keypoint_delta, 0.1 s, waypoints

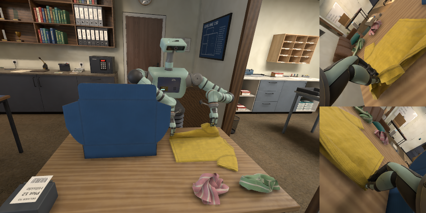R 106 521 889, -1 100 9, 13 10 -99, 0, tips 14 33 106, 18 44 106, 5 42 105. L 377 461 933, -1 100 9, -13 -9 99, 0, tips 12 -32 106, 18 -43 106, 3 -42 105. Base. Camera 566, 2 35 94, 100 -5 0

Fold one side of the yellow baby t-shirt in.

R500501496499498506499499506t503531484i498479489m500491495 L502501494498499504498500505t504468484i498519490m501509495 B500500500
